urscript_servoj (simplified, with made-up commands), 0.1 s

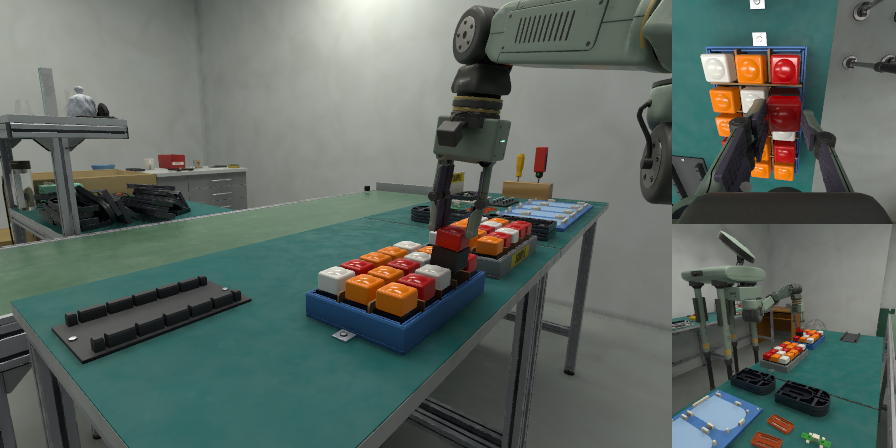R joints -108 99 62 138 -114 -95 55, 482 170 129, 11 -1 -99, -99 -2 -11, 38. Torso joints 597. Base. Camera 246 697 241, 65 -73 -21, -74 -67 0
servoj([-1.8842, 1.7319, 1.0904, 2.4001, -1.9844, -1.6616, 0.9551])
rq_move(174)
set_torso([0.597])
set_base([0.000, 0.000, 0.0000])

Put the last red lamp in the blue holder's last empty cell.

servoj([-1.8863, 1.7292, 1.0909, 2.4019, -1.9820, -1.6615, 0.9552])
rq_move(252)
